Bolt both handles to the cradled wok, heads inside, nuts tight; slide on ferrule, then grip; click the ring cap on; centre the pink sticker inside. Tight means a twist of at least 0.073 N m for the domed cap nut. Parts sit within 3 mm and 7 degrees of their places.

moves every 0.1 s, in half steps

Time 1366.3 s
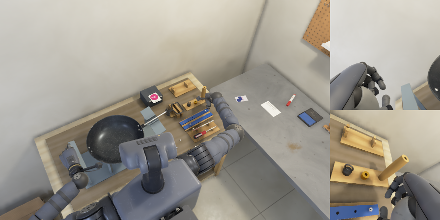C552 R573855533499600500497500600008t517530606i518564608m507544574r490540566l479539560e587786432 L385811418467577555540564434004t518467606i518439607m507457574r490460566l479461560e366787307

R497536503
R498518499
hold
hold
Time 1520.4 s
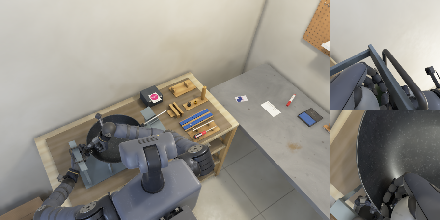C552 R400831436419549467527581552001t516532607i519555607m506544567r490540560l478540555e510804436 L399831436582465545552515416000t518464605i519445608m507456565r490457557l478459552e377802337

R501498503581454534500t500499500i499505500m500500502r500500502l501500501
R501498503577456533500t501502500m500500504l501499502
R500502500554470522500i499503501m500500502r500500502l501499503
R499502497526486512500m500500502r500500502
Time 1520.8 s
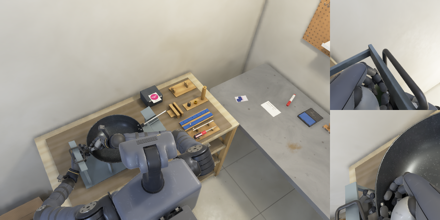C552 R400831436419549468491544589004t517533607i518560607m506544570r490540562l479539557e521806437 L399831436582465545552514416000t518464606i519446608m507456565r490457557l478459552e377802337

R496500498m500500502r500500502l500500502
Rt501500500r500500502
R498500499500500500500i500501500m500500502r500500502l500500501
Rm500500502
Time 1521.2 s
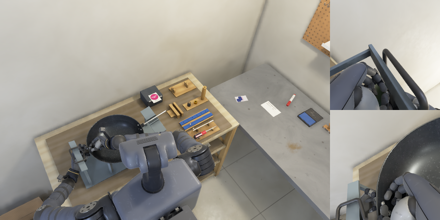C552 R400831436419548468488540591003t517534606i518560607m506544572r490540565l479539559e522807437 L399831436582465545552514416000t518464606i519445608m507456565r490457557l478459552e377802337

hold
hold
Rt500503501i500497501m500500501l500500501
Rt500504501i500496501
Ri500495500
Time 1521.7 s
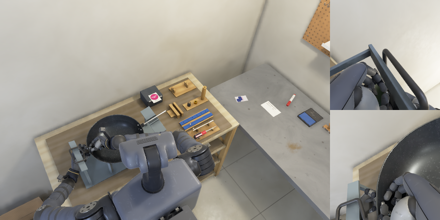C552 R400831436418548468488540591000t517536607i518558608m506543574r490540566l478539560e522807437 L399831436582465545552514416000t517464605i519446607m507456565r490457557l478459552e377802337

Rt500498500i500495500
Ri500495500
R499502502493504497500i500495500e494494504
R498500499465520486500t500502499i500498499l501500499
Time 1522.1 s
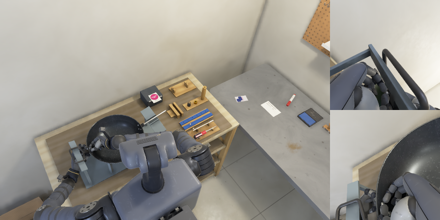C552 R400831436419548468489542590000t517534607i519553608m506543574r490540566l478539560e521806438 L399831436582465545552515416000t517464606i519446607m507456565r490457557l478459552e377802337

R499500497434538472500t501505498i501498498m500500497r500500498l501500497e451490496
R500498496419546466500r500500497
R500498496415548464500t501505498i500497498m500500497l500500497
R499498497415550464500i500498499m500500497r500500497l500500498e437484485
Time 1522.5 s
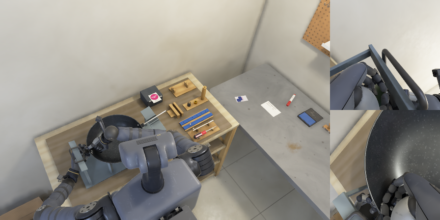C552 R400831436419549467527581553000t517535606i519553607m506543571r490540563l479539557e510805435 L399831436582465545552514416000t517464605i519445608m507456565r490457557l478459552e377802337

R499498497415548464500m500500497r500500497l500501498
R499498497415548464500
R499498497421546466500m500500498r500501498l500501498
R499498497450528480500
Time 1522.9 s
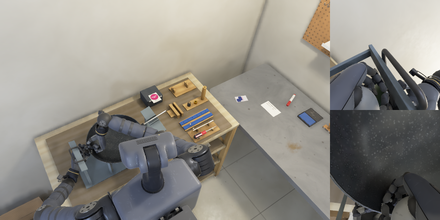C552 R400831435420549466556582486000t516535606i519553607m506544568r490540560l479540555e498801432 L399831437582465545552514416000t517464605i519445608m507456565r490457557l478459552e377802337

R499498497482510492500
hold
hold
hold
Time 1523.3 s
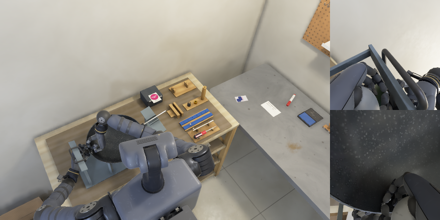C552 R400830435420549465558578477000t516535606i519553606m506544567r491541559l479540554e497800431 L399831436582465545552514416000t517464605i519445608m507456565r490457557l478459552e377802337

R501500503529482513500t502504498i500498500
R503502503561464525500t501501499i500499500e540510518
R503502503577456533500t500499500i500501500
R504500502581454534500t500498500i500502500
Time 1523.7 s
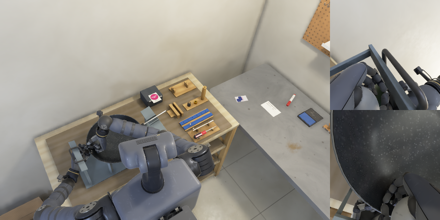C552 R400831436420549466545587520000t516535606i519553607m506544567r491541559l479540554e504802434 L399831436582465545552514416000t517464605i519445608m507456565r490457557l478459552e377802337

R504500502581452534500t500496500i500504500
R501500503581452534500t499497500e561508516
R501500503581454534500t501500500i499505500m500500502r500500502l500500502
R502500501577456533500i499504501m500500505r500498503l501498503
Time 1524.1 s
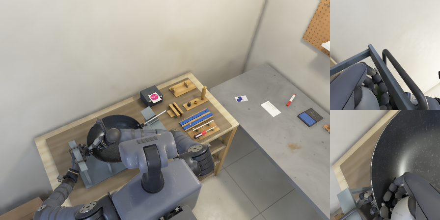C552 R400831436419549467506562578004t516531606i519557607m506544567r491541560l479540554e517805437 L399831436582465545552515416000t517464606i519446608m507456565r490457557l478459552e377802337

R501502498552470521500m500500505r500498503
R496502498524486511500m500500502r500499503l500499503e514502504
R496500500508496506500m500500502l500500502
Rm500500502
